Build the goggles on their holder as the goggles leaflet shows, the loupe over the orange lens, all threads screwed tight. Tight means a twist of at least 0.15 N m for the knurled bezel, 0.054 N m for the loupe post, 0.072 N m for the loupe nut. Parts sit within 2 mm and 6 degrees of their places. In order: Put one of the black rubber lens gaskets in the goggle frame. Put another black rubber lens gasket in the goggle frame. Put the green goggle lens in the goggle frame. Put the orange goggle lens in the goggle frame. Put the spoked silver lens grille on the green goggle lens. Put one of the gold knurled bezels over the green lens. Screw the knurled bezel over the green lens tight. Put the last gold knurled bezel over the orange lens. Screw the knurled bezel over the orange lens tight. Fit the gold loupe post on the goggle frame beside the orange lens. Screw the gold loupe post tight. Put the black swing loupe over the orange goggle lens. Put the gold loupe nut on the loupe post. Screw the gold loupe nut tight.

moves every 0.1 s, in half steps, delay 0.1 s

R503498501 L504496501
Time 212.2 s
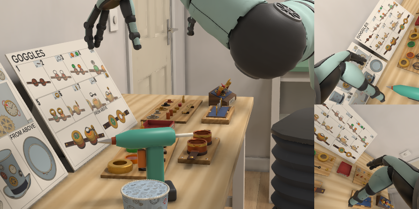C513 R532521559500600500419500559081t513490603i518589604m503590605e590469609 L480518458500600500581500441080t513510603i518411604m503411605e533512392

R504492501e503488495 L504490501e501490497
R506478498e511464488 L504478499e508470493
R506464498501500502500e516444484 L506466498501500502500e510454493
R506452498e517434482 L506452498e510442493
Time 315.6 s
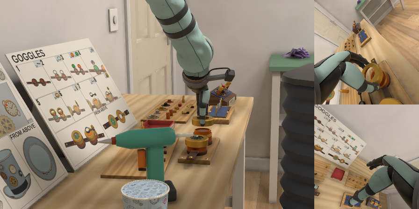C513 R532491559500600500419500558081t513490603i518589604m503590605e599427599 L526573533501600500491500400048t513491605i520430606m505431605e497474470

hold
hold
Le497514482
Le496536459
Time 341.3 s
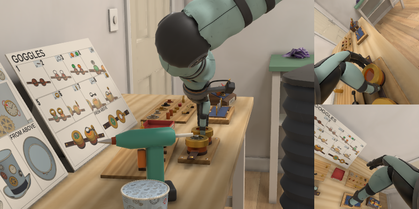C513 R532491559500600500419500558081t513490603i518589604m503590605e600427599 L526580533500600500488500401051t513494605i520430605m505430605e510515441

L504500499498580501500t500487499i499505500m500505499e456436554
L498500501499596503500
L498498501500602500500t500487499i500507500m500507499
L501496502499606498500
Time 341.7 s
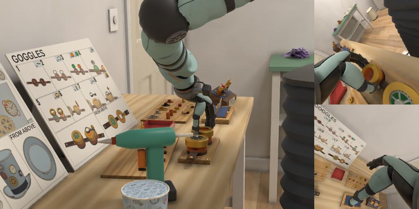C513 R532491559500600500419500558081t513490603i518589604m503590605e600427599 L526581532499600499436499423049t514492605i520430605m505430605e504506449

L503498501499608498500
L503498501499608498500
L503496501500606500500
L505498503498606501500
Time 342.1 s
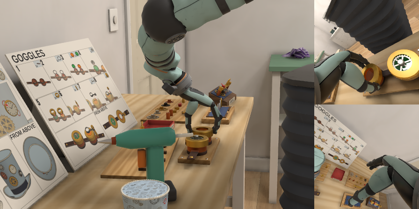C513 R532491559500600500419500558081t513490603i518589604m503590605e600427599 L526580532500600501400500494049t514492605i521431606m505430605e504507466

L505498503498606501500
L503496501499606503500
L503496501499604503500
L503498501498572501500
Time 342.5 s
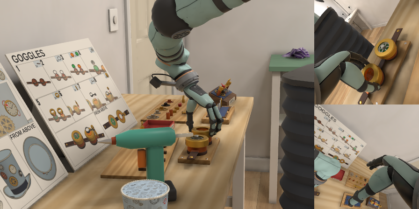C513 R532491559500600500419500558081t513490603i518589604m503590605e600427599 L526580532500600501426500568049t514492605i521431606m505430605e509506483

L503498501500528500500
hold
Lt497488499i499507499
hold
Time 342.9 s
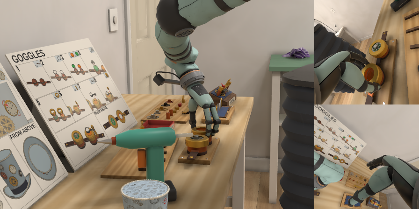C513 R532491559500600500419500558081t513490603i518589604m503590605e600427599 L526580533500600500443500582049t514492605i521430606m505430605e511506489

hold
L504496501e509522495
Le517540486
Le518538490
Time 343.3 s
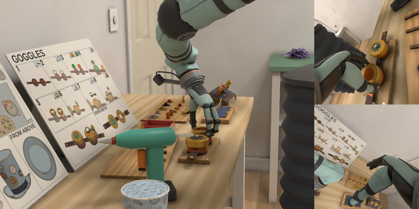C513 R532491559500600500419500558081t513490603i518589604m503590605e600427599 L526580533500600500443500582049t513492605i521430605m505430605e512508488

hold
hold
L503496501501502502500t499489499i499506500m500506499
L503496501500496500500t500495500i500503500m500503500
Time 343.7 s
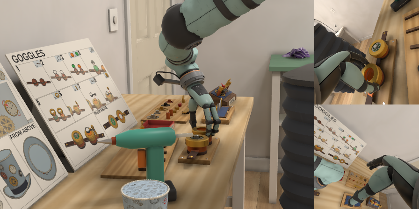C513 R532491559500600500419500558081t513490603i518589604m503590605e600427599 L526580533500600500443500582049t513492605i521430605m505430605e514512486

L504496501500458500500t500501500i500500499m500499500
L504496501500414500500i500499500
L502496499500394500500t499502500i500498500m500498500
L499498498500392500500t500502500i500498500m500498500
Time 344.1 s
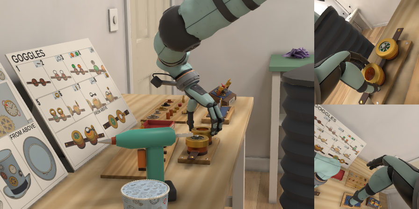C513 R532491559500600500419500558081t513490603i518589604m503590605e600427599 L527580533500600500409500541052t513494605i521428605m505429605e511514477

L501498497502392499500t500502500i500498500m500497500
L501498497502392499500i500498500
L501498497502390499500i499498500
L501496497502398499500i499499500
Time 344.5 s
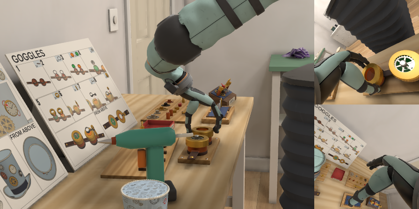C513 R532491559500600500419500558081t513490603i518589604m503590605e600427599 L526580533499600499404499471056t513495605i521426605m505426605e510517462

L502496499502438499500
L502498499502480499500
hold
Lt500498500i500503500m500503500
